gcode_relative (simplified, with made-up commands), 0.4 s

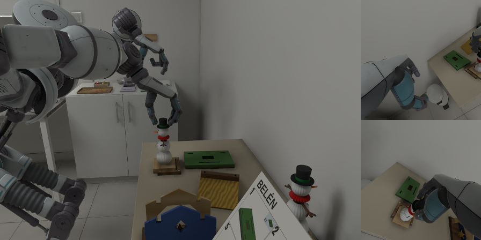R 604 -283 198, -1 -1 -100, 99 -11 -1, 36, tips 21 30 154, 34 86 155, 9 87 154. L 587 23 323, 0 0 -100, -99 12 0, 41, tips 22 -16 147, 22 -101 148, 9 -54 93. Base. Camera 549 -1213 522, 12 94 -33, 99 -13 -1

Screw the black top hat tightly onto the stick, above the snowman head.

T1 G91 G1 X0.2 Y0.6 Z-0.2 A-0.2 B0.1 C31.5 S36.2
T2 G91 G1 X0.0 Y0.0 Z0.0 A0.0 B0.0 C0.0 S41.2
